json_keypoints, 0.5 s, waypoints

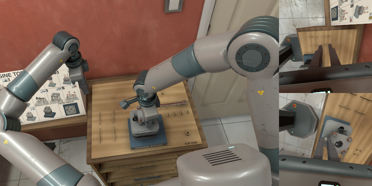R 411 98 229, 0 -1 -100, 99 14 0, 13. L 583 348 285, 0 -1 -100, 99 10 0, 22. Base. Camera -5 151 1017, 59 -4 -81, -12 -99 -4
{"right": {"points": [411.0, 99.1, 348.7, 394.6, 96.0, 228.7, 427.0, 100.6, 228.6]}, "left": {"points": [582.9, 349.3, 404.9, 604.1, 350.4, 285.0, 562.5, 346.2, 284.9]}, "base": [0.0, 0.0, 0.000]}

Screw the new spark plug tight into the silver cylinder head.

{"right": {"points": [412.7, 98.4, 348.3, 409.7, 82.0, 228.3, 416.3, 114.1, 228.3]}, "left": {"points": [584.2, 348.2, 404.7, 605.3, 349.4, 284.7, 563.6, 345.3, 284.7]}, "base": [0.0, -0.1, 0.000]}
